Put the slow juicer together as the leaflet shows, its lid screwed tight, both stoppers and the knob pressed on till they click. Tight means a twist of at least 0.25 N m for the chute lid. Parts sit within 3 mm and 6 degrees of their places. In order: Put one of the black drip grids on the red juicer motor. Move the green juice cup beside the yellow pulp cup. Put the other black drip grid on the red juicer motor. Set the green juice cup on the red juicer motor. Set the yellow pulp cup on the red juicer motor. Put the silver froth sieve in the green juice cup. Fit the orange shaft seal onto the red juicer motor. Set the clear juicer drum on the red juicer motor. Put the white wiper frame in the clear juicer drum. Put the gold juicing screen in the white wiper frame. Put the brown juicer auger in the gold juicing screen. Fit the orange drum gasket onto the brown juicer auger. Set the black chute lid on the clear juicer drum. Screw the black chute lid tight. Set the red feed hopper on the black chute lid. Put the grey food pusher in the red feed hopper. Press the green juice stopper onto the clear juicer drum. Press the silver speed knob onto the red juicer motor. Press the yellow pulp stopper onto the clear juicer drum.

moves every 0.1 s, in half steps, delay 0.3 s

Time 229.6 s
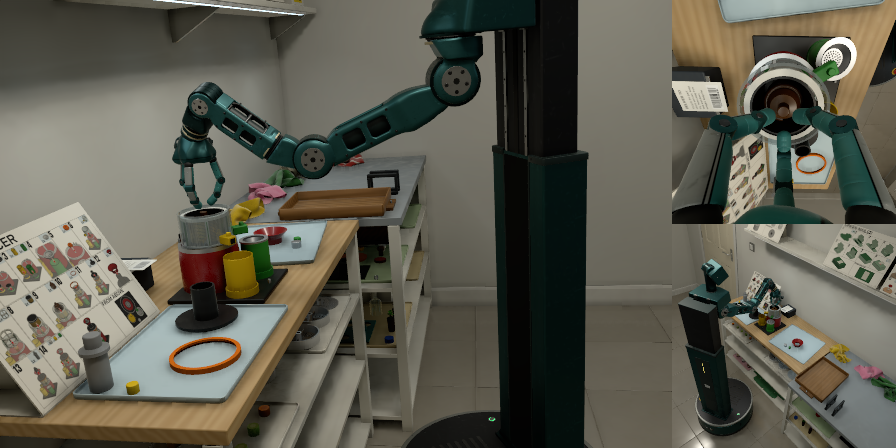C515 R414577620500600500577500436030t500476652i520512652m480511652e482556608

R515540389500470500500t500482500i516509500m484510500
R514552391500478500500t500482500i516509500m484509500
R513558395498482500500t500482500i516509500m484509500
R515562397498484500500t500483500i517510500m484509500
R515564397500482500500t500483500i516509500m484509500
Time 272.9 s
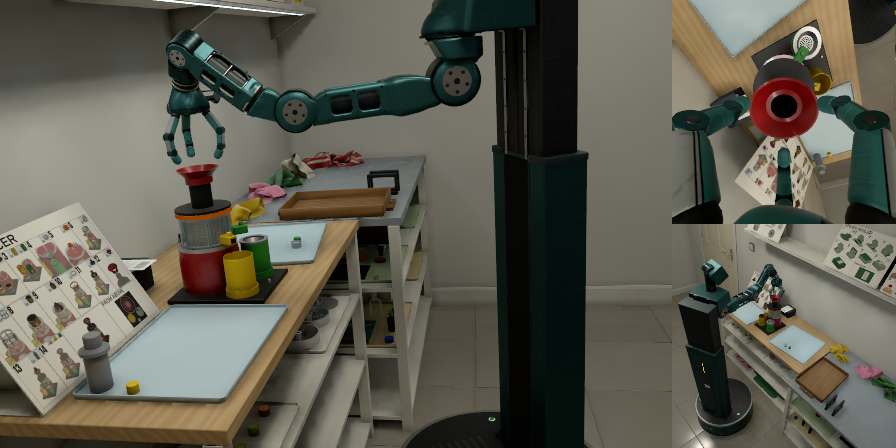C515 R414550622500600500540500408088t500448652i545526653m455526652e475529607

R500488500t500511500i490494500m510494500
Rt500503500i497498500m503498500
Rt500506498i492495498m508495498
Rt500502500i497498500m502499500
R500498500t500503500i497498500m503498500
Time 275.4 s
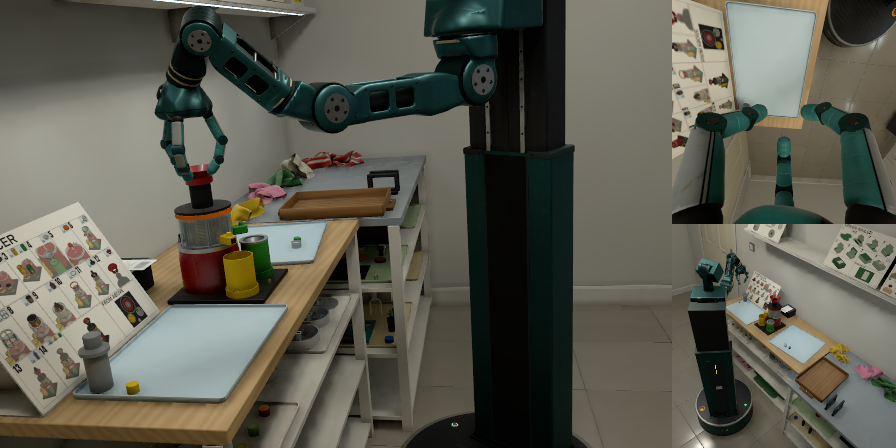C515 R431545537500600500580500440046t500469652i527516652m473516653e492525554

B557500500
R498502498 B558500500
B554500500
B546500500
B534500500
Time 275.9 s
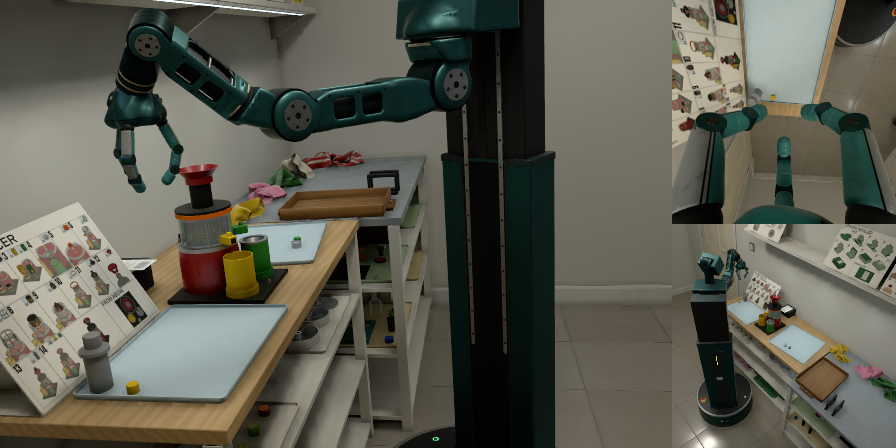C515 R412545520500600500580500440046t500469652i527516652m473516653e476525539

B520500500
hold
hold
hold
hold
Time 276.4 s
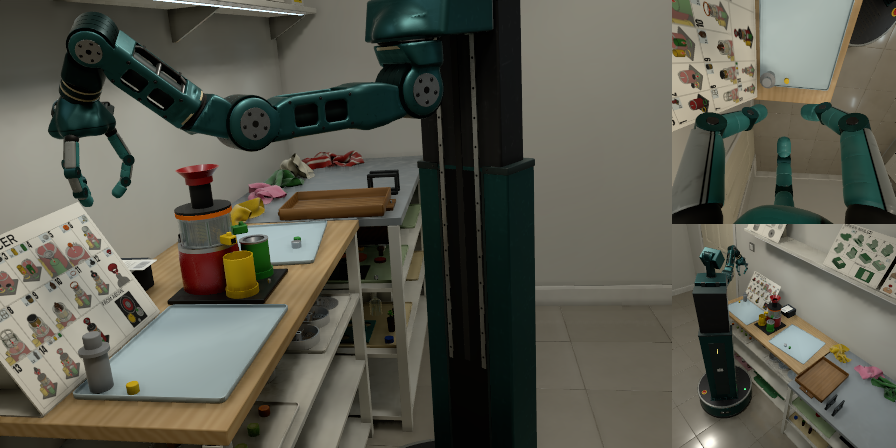C515 R398546506501600500580500440046t500469652i527516652m473516653e460525524

hold
R491522496500492500500
R488540498500484500500
R482564501500474500500
R476586498500468500500
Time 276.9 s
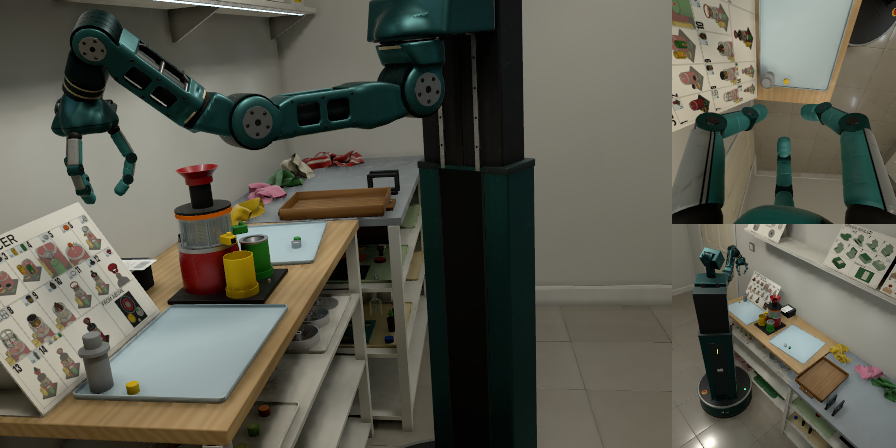C515 R399546507500600500581500441046t500469652i527516652m473516653e460525524

R471604495500464500500
R467610494500460500500
R467612494500460502500
R467610494500460502500
R471602495500460502500
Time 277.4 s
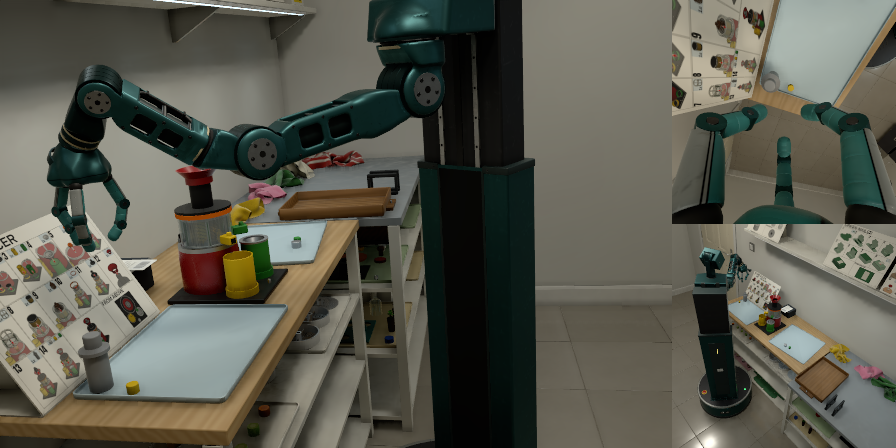C515 R393567506501600500594499466046t500469652i527516652m473516653e460538527

R476590496498462502500
R484570497498474502500
R490546498500486502500
R496524499500494502500
hold
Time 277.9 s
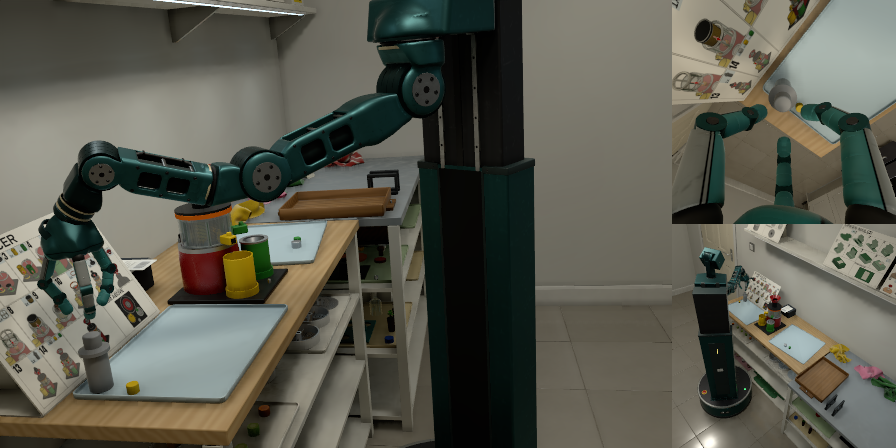C515 R385595505501600501600499501047t500469652i527516652m473516653e461549532

hold
hold
R502512500
R504524503
R504532503
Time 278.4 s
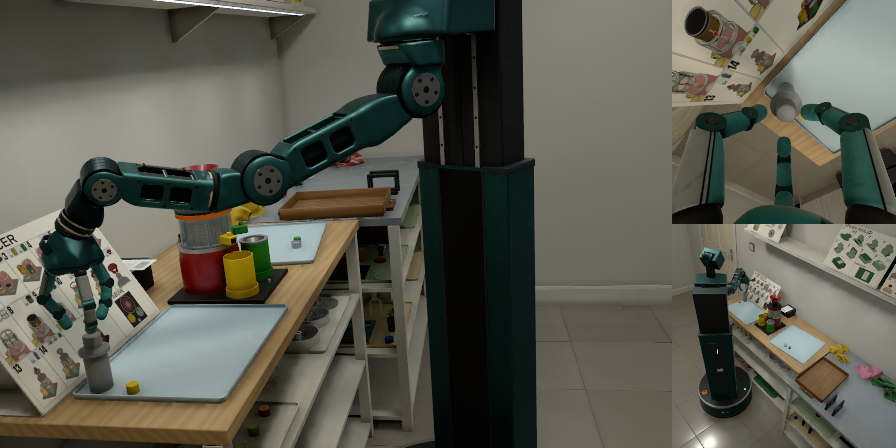C515 R384599505500600500600500506047t500469652i527516652m473516653e461551533

R502532502
R500528500498498500500
R500520500
R500510500500500500500
hold
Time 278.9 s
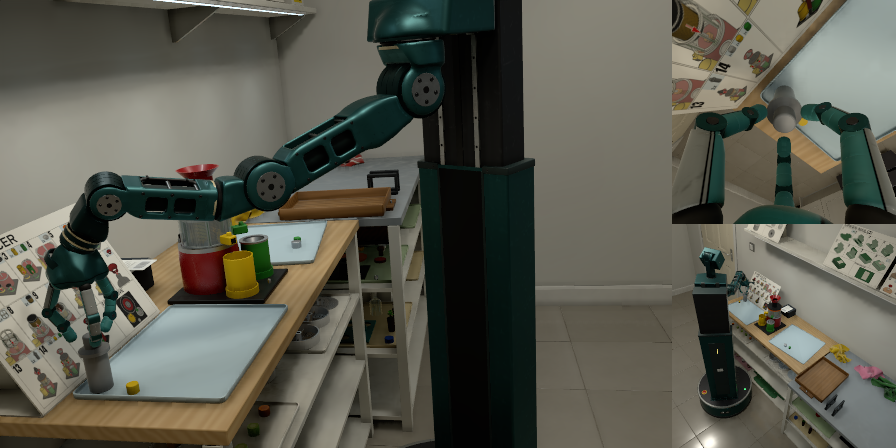C515 R385606505500600500600500506047t500469652i527516652m473516653e462554534

hold
hold
Rt500505500i496498500m505497499
hold
Ri496498500m505497500
Rt500505500i496498500m504498500
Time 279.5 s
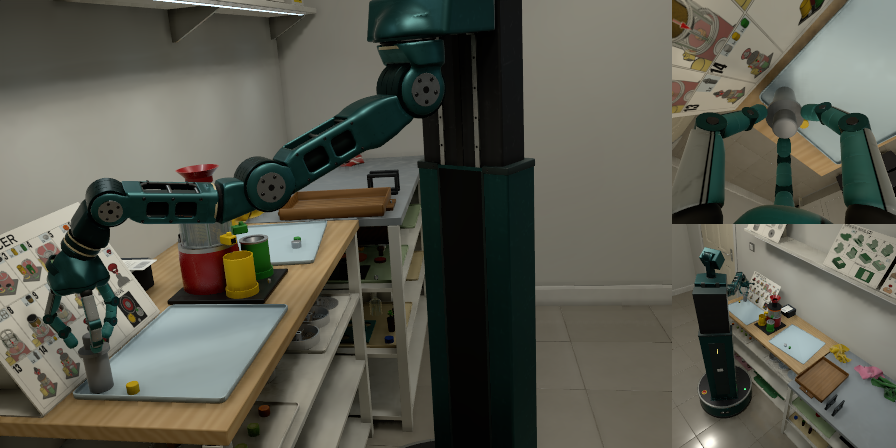C515 R385608505500600500600500506046t500469652i527516652m473516653e462554534

Ri496498500m504498500
Rt500505500i496498500m504497500
Rt500505500i496498500m504498500
Ri496498500m504498500
Rt500501500i499500500m501499500
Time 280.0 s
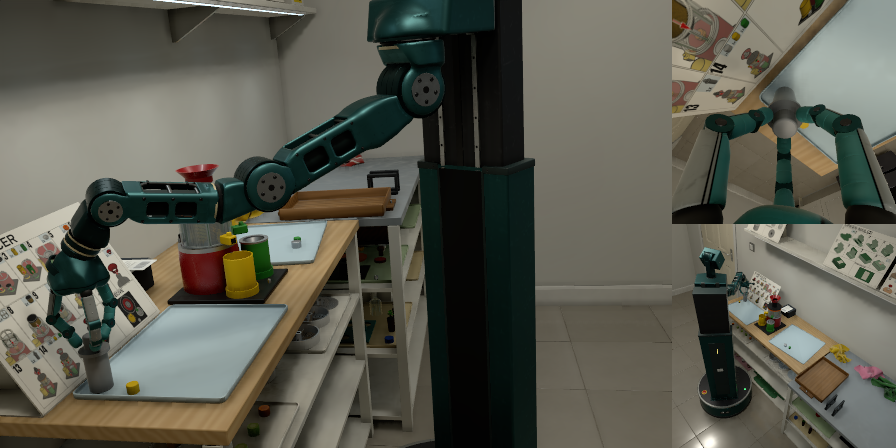C515 R385608505500600500600500506031t500477652i521512652m480512652e462554534

Rt500506497i491495496m509495496
Rt500513494i484491491m517490490
Rt500517491i478488487m522487486
Rt500516492m521488487
hold
hold
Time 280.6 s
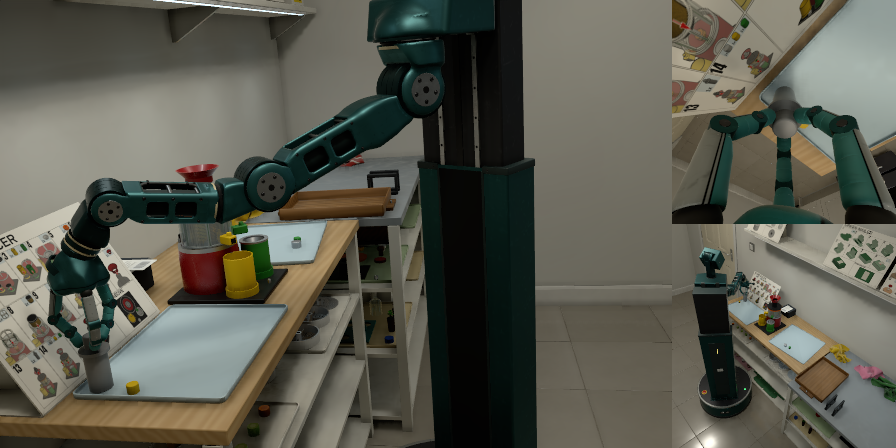C515 R385608505500600500600500506025t500480652i519511652m483510652e462554534

R500498500
R500488500
R500470500
R500456510
R501448527500498500500
R502446545500504500500
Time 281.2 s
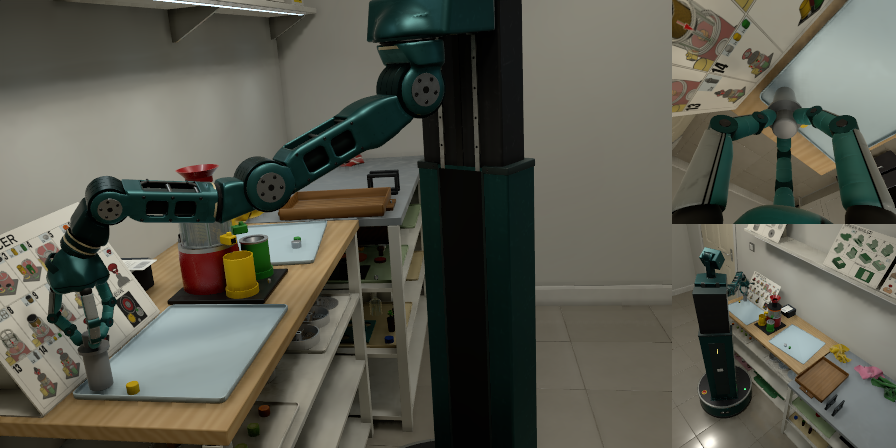C515 R385607505500600500600500506024t500481652i518511652m483510652e462554534

R501448561500512498500
R501456561500516498500
R499466547502514500500
R501480529502508500500
hold
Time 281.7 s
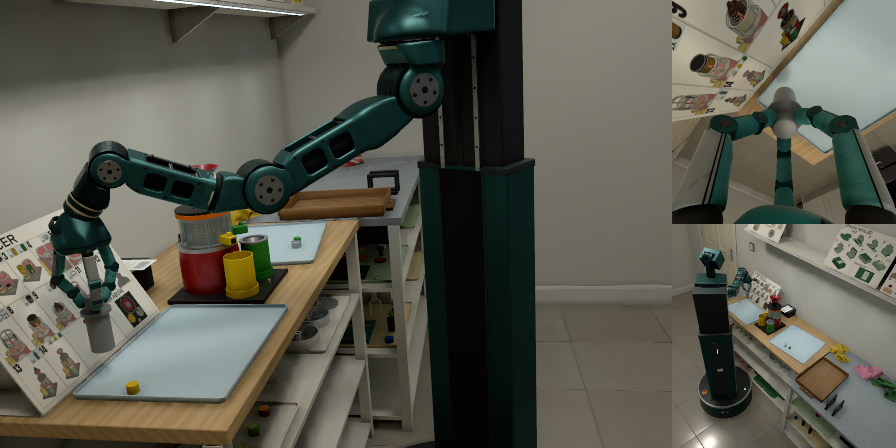C515 R385593516500600500600500501024t500481652i518511652m483510652e461556538

hold
R500500498500500498500
hold
hold
B496500499
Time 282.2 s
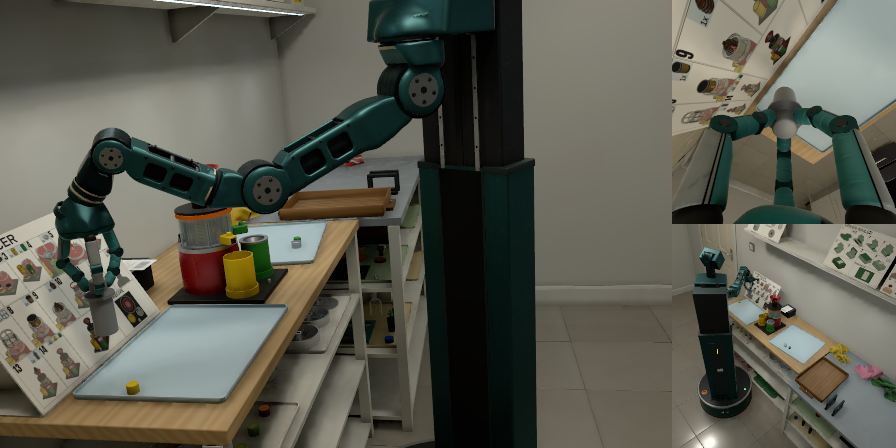C515 R385589521500600500600500496024t500481652i518511652m483510652e460556541

B485500494
B469500489
B456501484
B448501481
B447501481
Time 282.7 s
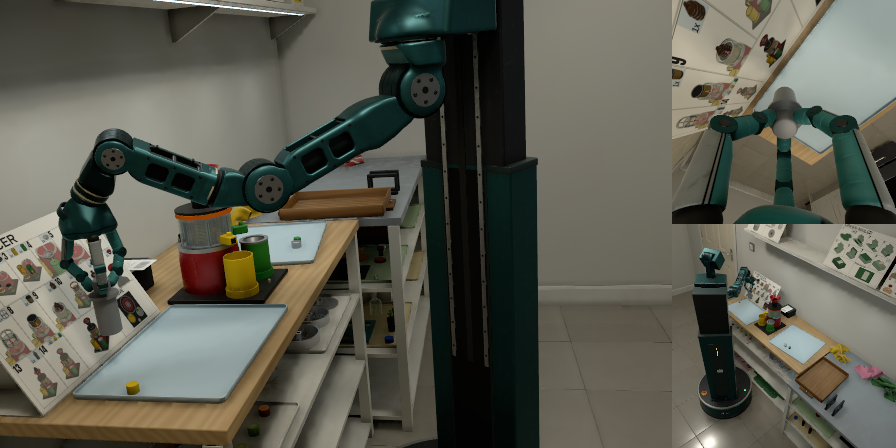C515 R387590525501600501600499494024t500481652i518511652m483510652e462556543

B451501483
B462501486
B476500492
hold
R495504495
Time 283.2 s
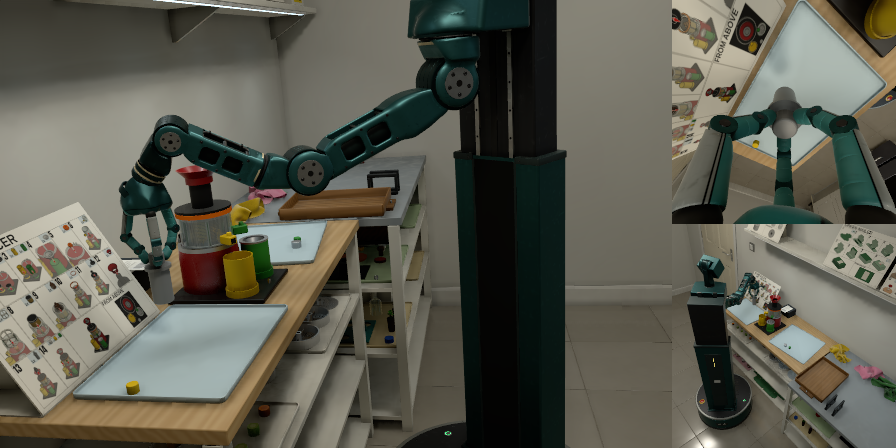C515 R404589555500600500599500488024t500481652i518511652m483510652e479556567

hold
hold
hold
R504474509
R505454517
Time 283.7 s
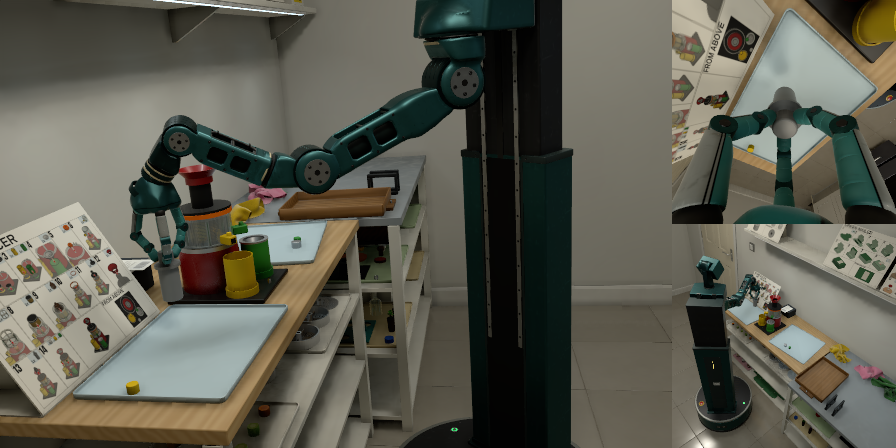C515 R406590558501600501599499487024t500481652i518511652m483510652e483556572

R506434536
R508420554500502500500
R512406569500508500500
R513400574500512500500
R512398569500518498500
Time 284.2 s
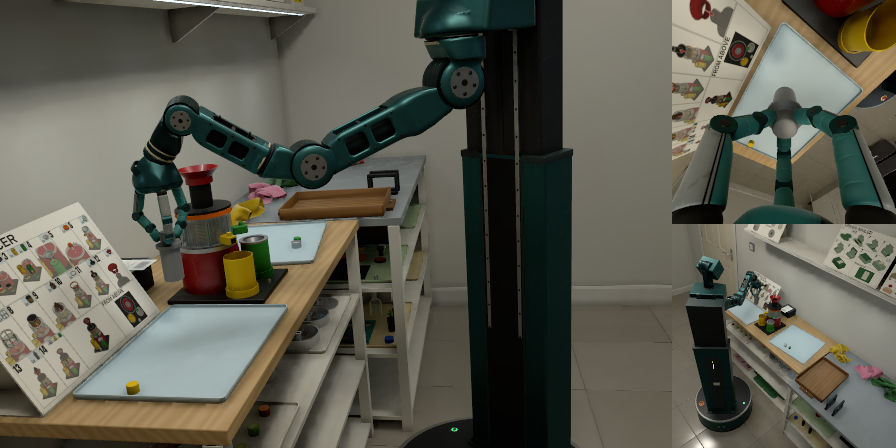C515 R407578564500600500599500487024t500481652i518511652m483510652e482554574

R508396565500524498500
R507394562500528500500
R506396566500532500500
R506406578500532500500
R506418591500528500500
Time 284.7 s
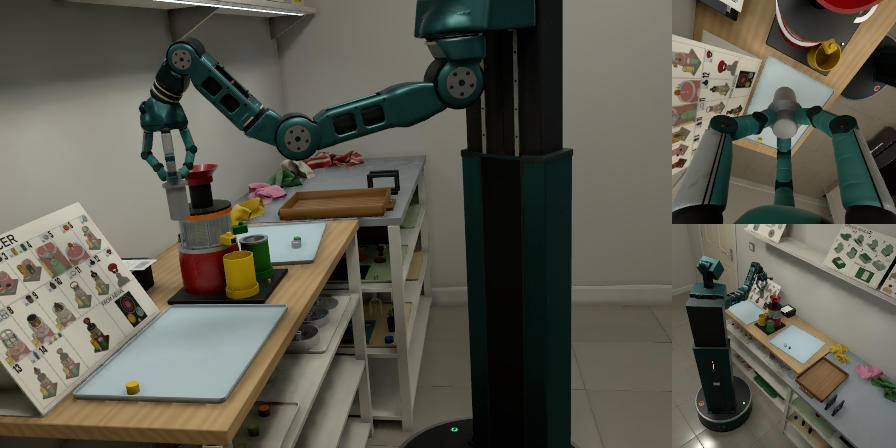C515 R410551583500600500596500471024t500481652i518511652m483510652e476540582

R507444603500520500500
R508468611500512500500
R507490603
R507504585
R505518552
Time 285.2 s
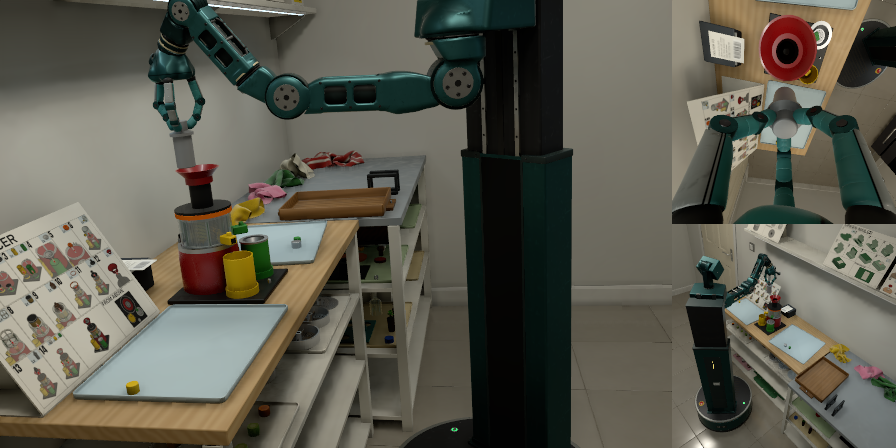C515 R412530607500600499586500448024t500481652i518511652m483510652e473521594

R502528525
R501536506
R500536500
R500524500
hold
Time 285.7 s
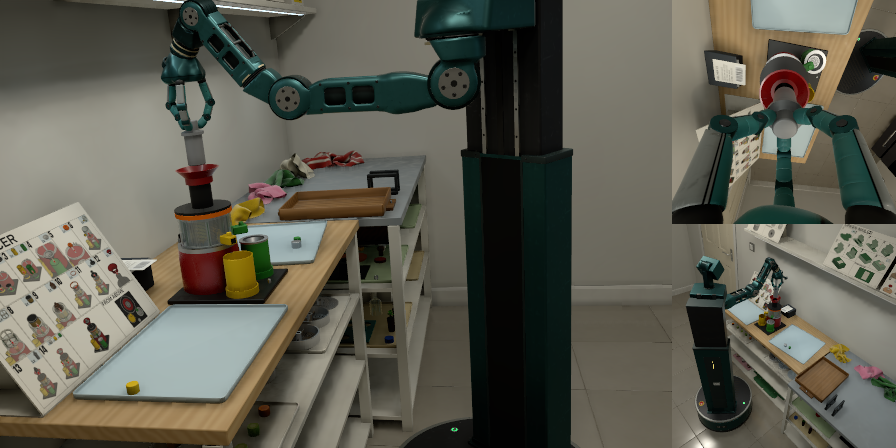C515 R414534623500600499585500447024t500481652i518511652m483510652e474522606

hold
hold
hold
hold
hold
R500500498
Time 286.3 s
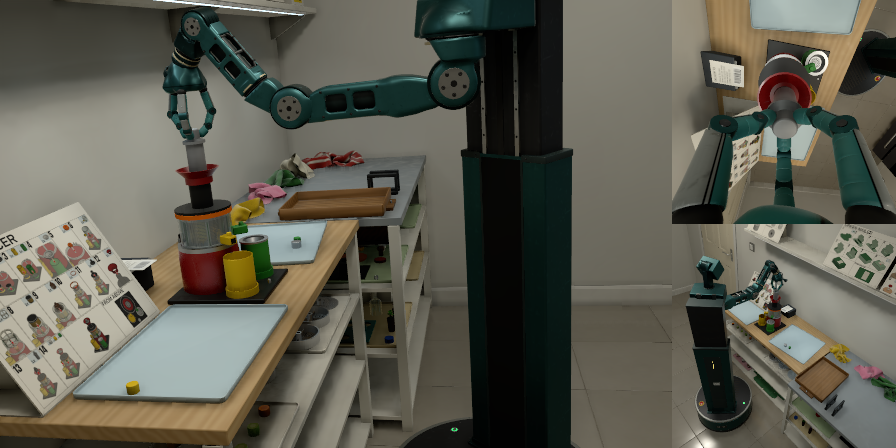C515 R414538623500600500585500447024t500481652i518511652m483510652e474527606

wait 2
R500498500
hold
R500500500
R500504498
R498506498
R498506498
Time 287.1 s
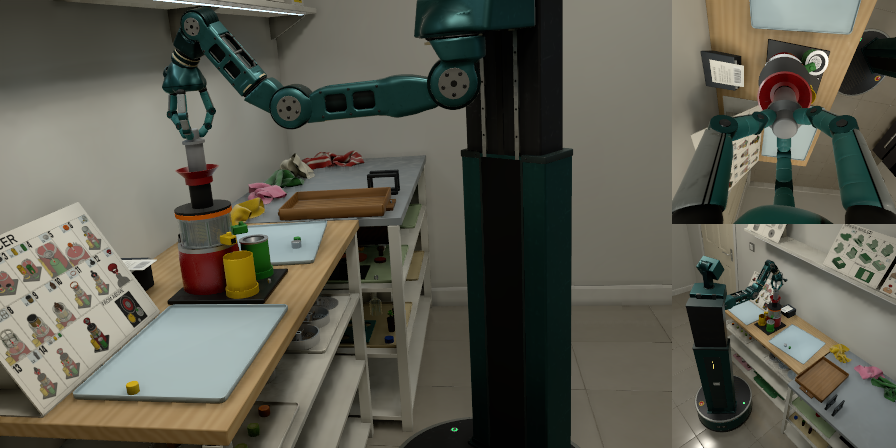C515 R413538623500600500585500447024t500481652i518511652m483510652e474527606

R500506498
R500506500
R500506500
R502506500
R502504500
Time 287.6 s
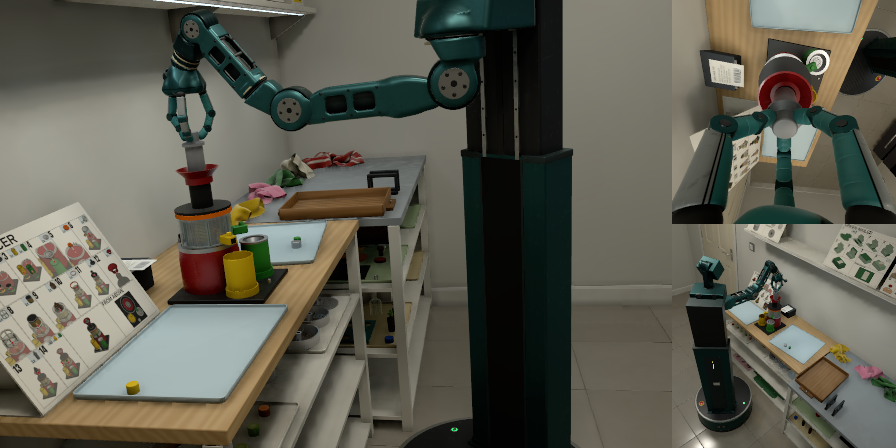C515 R413539622500600500585500447024t500481652i518511652m483510652e474528606

R500506500i479489489m521489488
R500506500
R500506500
R500504500
hold
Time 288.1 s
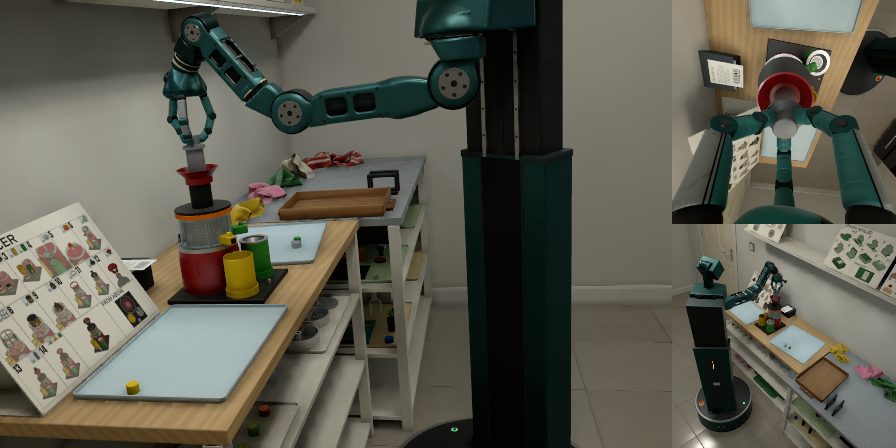C515 R413541622500600500585500447024t500481652i518511652m483510652e474530606

hold
hold
R502516498
R502532498i479489489m521489488
R500540500i479489489m521489488
R498538500i479489489m521489488
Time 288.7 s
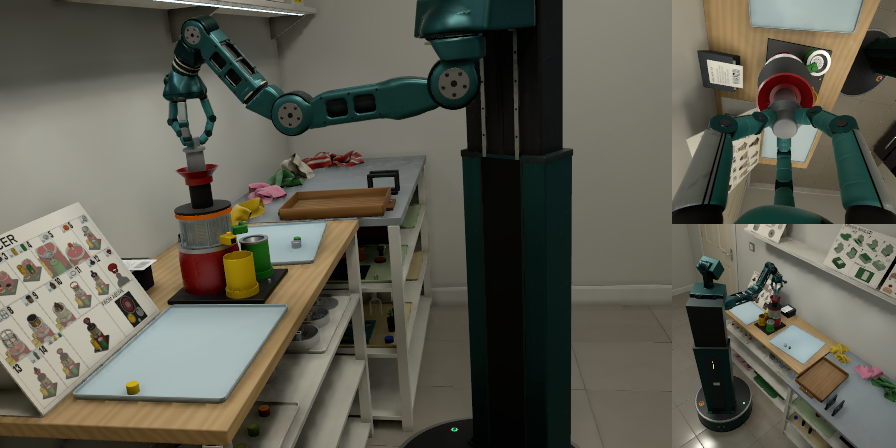C515 R413542622500600499585500447024t500481652i518511652m483510652e475531606

R500538500i479489489m521489488
R502538500i479489488m521489488
R500532500i479489488m521489488
R500522500i479489488m521489488
R500512500i479489488m521489488
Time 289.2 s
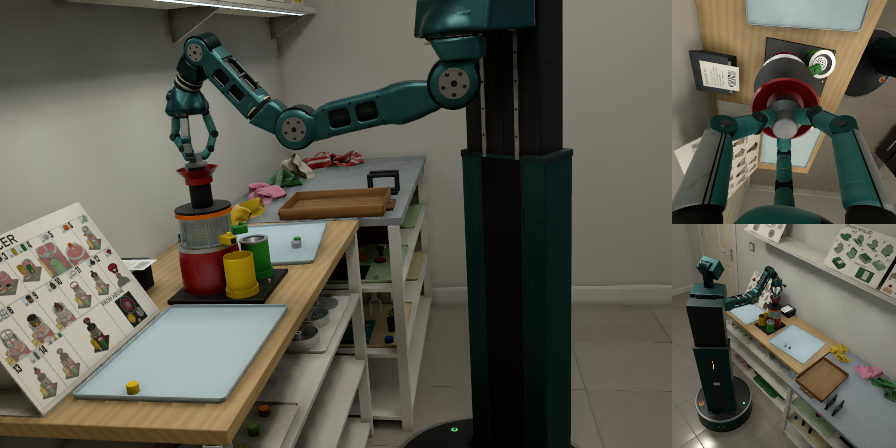C515 R413552622500600499585500447024t500481652i518511652m483510652e476539606

Ri479489488m521489488
Ri479490489m521489488
Ri479490489m521489488
Rt500511495i484492492m516492492
Rt500504499i494497498m506497498
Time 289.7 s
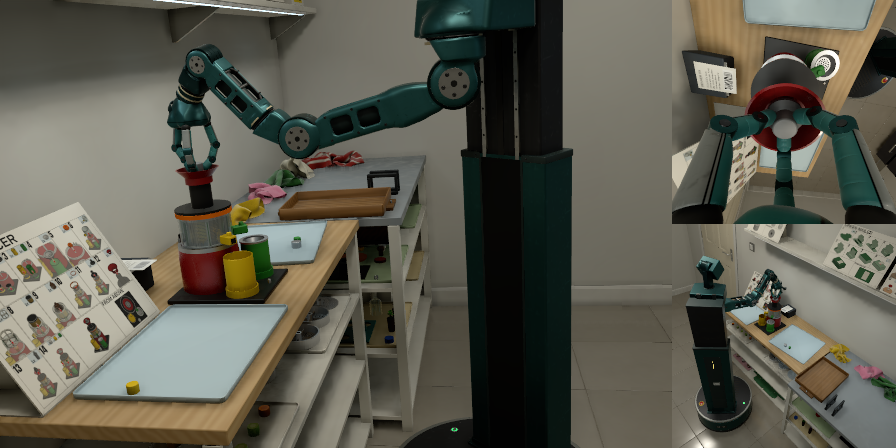C515 R413557622500600500585500447025t500480652i519511652m482510652e477543605

Rt500499500i501500500m499500500
Rt500499500
Rt500498499i501501499m499501499
Rt500498500i502501500m498501500
Rt500496500i503502500m497502500
Rt500497500i503502500
Rt500497500i502501500m497502500
hold
Rt500498500
R500498500
R500494500
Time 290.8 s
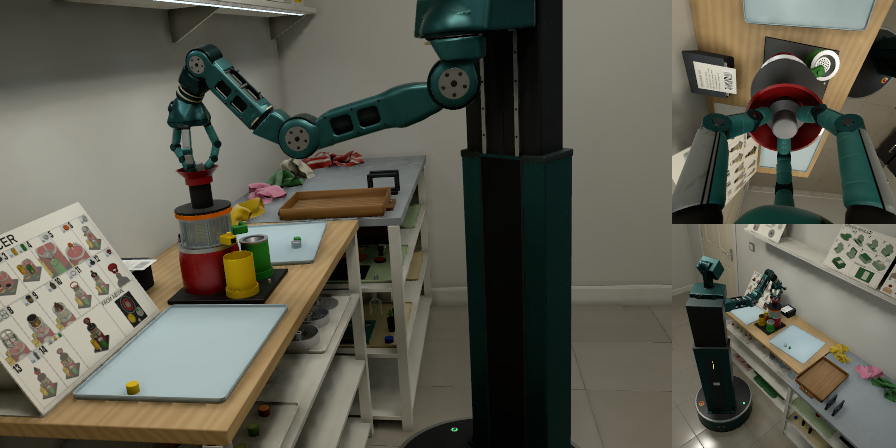C515 R413557622500600499585500447036t500474652i523513652m477513652e477543605

R500476498
R502458500
R505454505500502500500t500500501
R511462516500508502500
R523476539500518502500
R537494564500528502500
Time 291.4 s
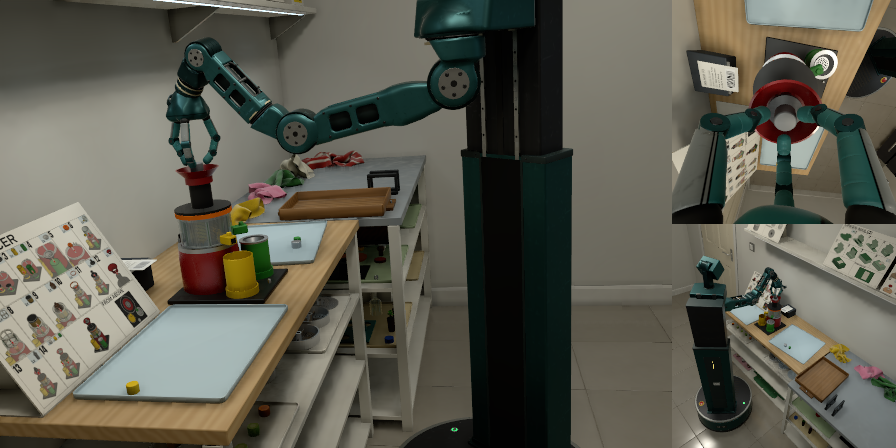C515 R413552622500600500585500447037t500473652i523513652m477513652e476540606

R550520582498536502500
R557540590499540504500
R557560588499540504500
R554574581500536502500
R551584575500530500500
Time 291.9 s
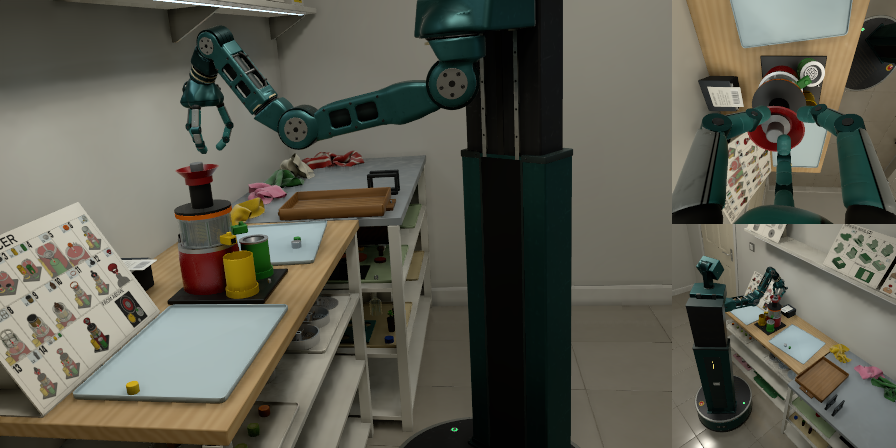C515 R421549635497600499573501431037t500473653i523513652m477513652e478541613

R548588570500526502500
R546590568502522502500
R546590570502520500500
R544590571502516500500
R543588573502514502500
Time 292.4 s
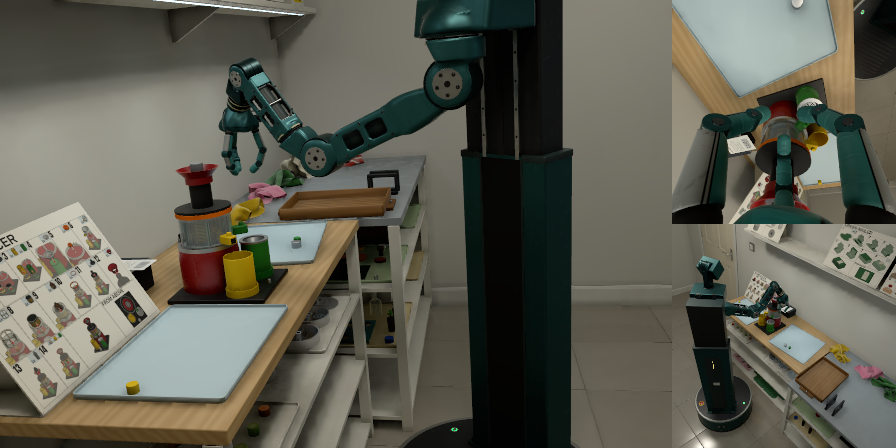C515 R435569657494600499548502412037t500473653i523513652m477513652e489560623

R543586575502514502500
R543584577500512502500
R540584579500510502500
R542584579502510502500
R538576572504510503500
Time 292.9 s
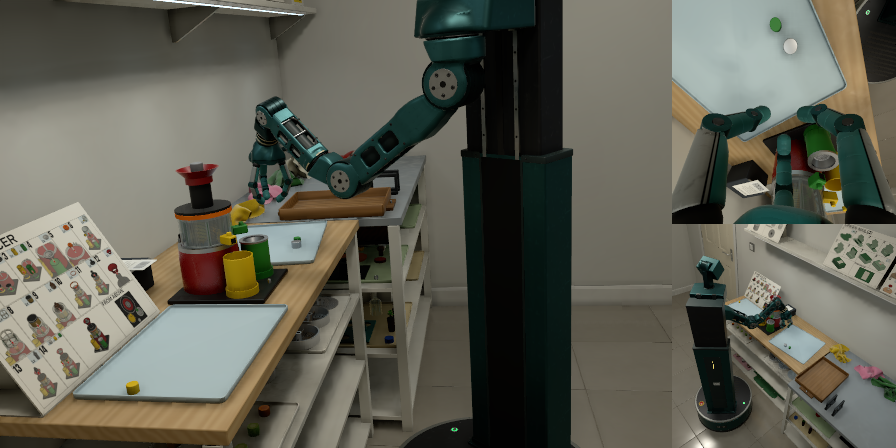C515 R448593677493600501533504406037t500473653i523513652m477513652e503574629

R533568563502508502500
R524552547502506502500
R515538531
R506520513
hold
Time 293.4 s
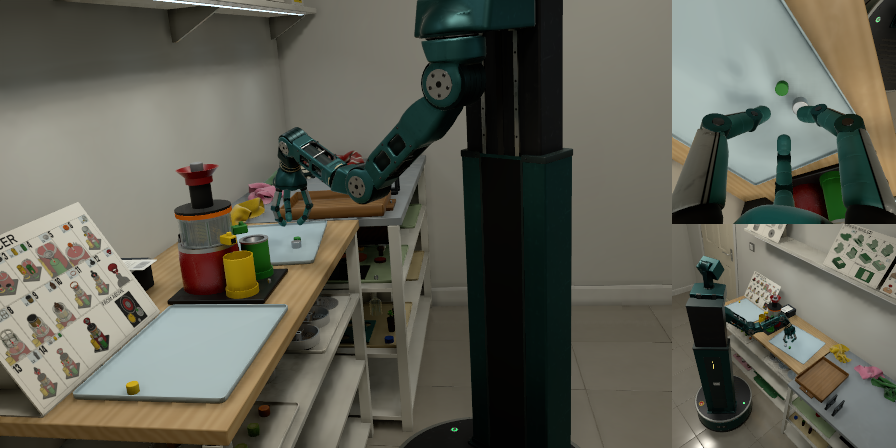C515 R458615697491600502525504403037t500473653i523513652m477513652e513579636

R500498500
hold
R500500500
hold
R500506498
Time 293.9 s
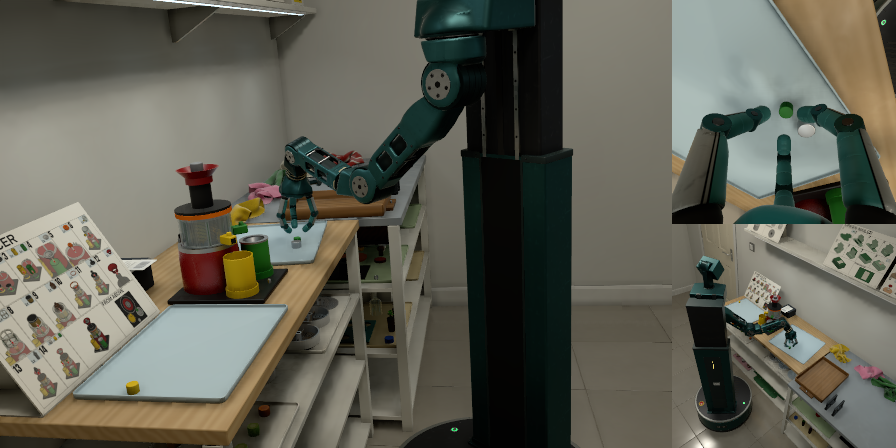C515 R460620701491600503523505403037t500473653i523513652m477513652e515580637

R498516498500502500500
R498524498
R500526498
R500526498
R500520500
R500512500
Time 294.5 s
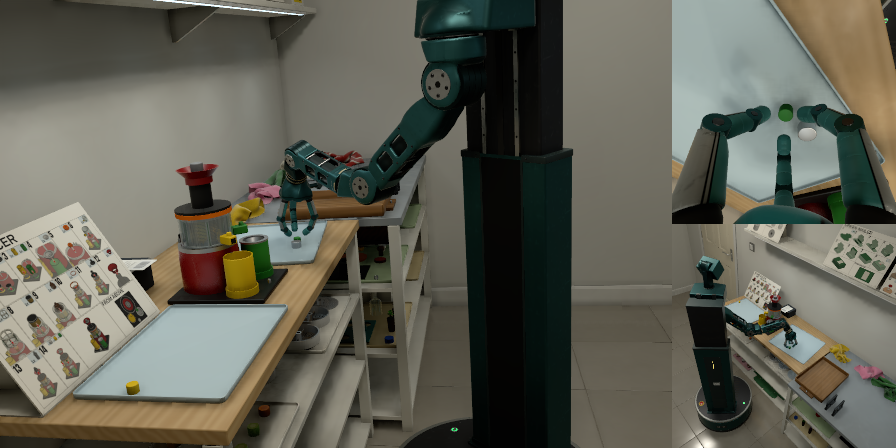C515 R460623701491600503522505403037t500473653i523513652m477513652e515580636

hold
hold
hold
Rt500506500i497498501m504498501
hold
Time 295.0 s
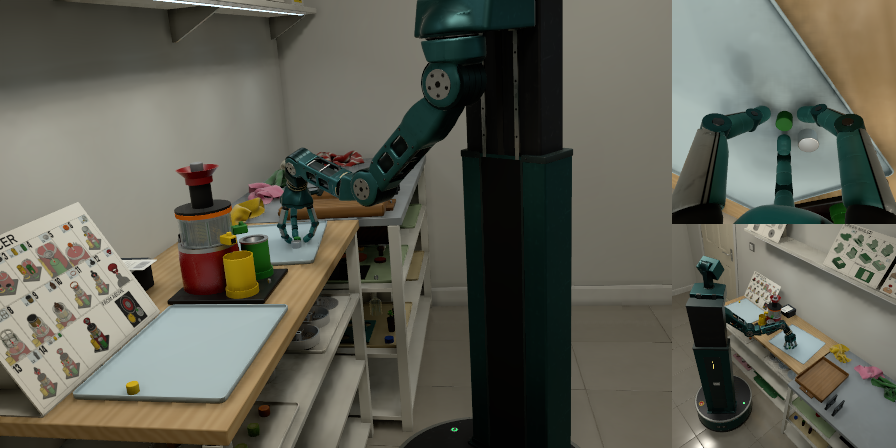C515 R460627701491600503522505403037t500473653i523513652m477513652e515581636

Rt500506499i496498500m504498500
Rt500506500i495497500m506497500
Rt500505500i495497500m506497500
Rt500505500m505497500
Rt500505500i495497500m506497500
Rt500501499i499499499m502499499
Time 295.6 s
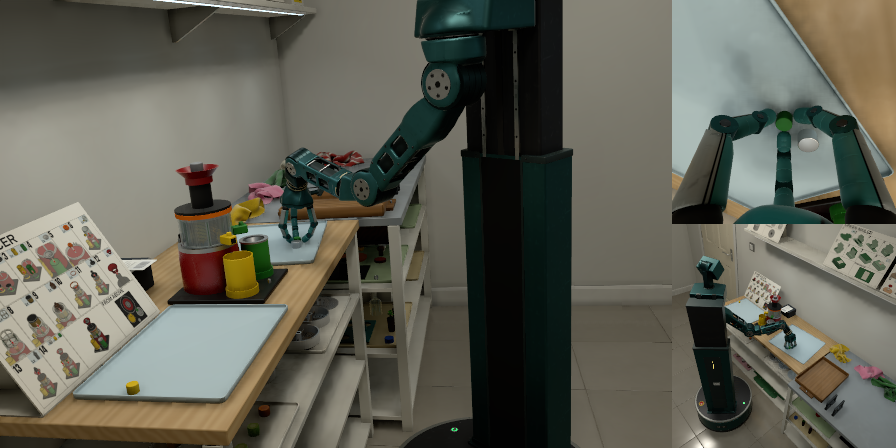C515 R460627701491600503522505403024t500481653i518511653m482510653e515581636

Rt500509496i488493494m512493493
R500502500t500517490i478487485m523487484
Rt500523486i471483479m529483478
Rt500522487m528484479
Rt500521488m527484480
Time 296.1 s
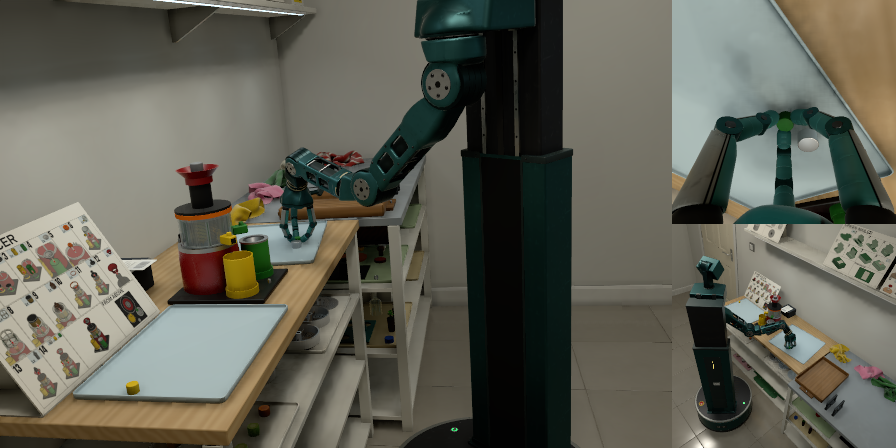C515 R460627701491600503522505403016t500485652i515509653m486508653e515581636

hold
R500498500
hold
R500488500
R500470498
R497456485500496500500
R490450466500490500500
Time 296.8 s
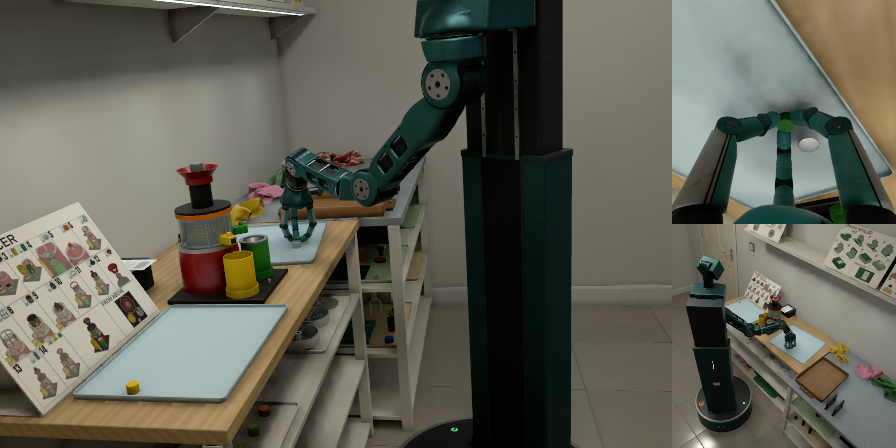C515 R460627701491600503522505403014t500486651i515509652m487508652e515581636

R482444442500482500500
R476436418500472500500
R473434402500466500500
R469434393498460502500
R467436390498460502500
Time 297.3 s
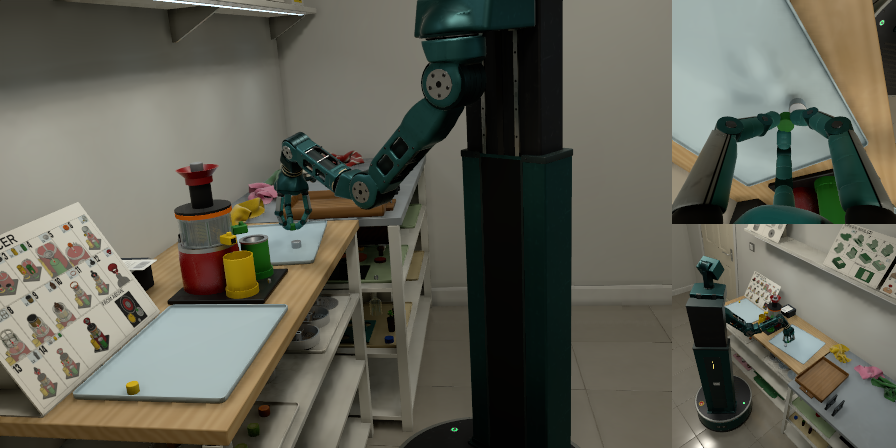C515 R457614692490599503532506405014t500486651i515509652m487508652e514582633

R467436390498466502500
R465436392498472500500
R463434391498472500500
R465438394498474500500
R466444398498476500500
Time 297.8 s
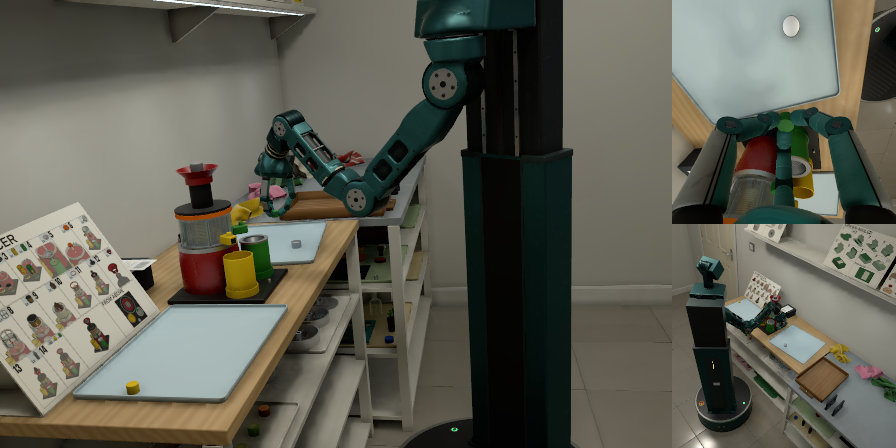C515 R449596662488599499561507421014t500486651i515509652m487508652e510584624

R471456413498480500500
R479470435498484500500
R479492458498490500500t500520488i471484479m528485480
R472516476m528486480
R472532487m528486480
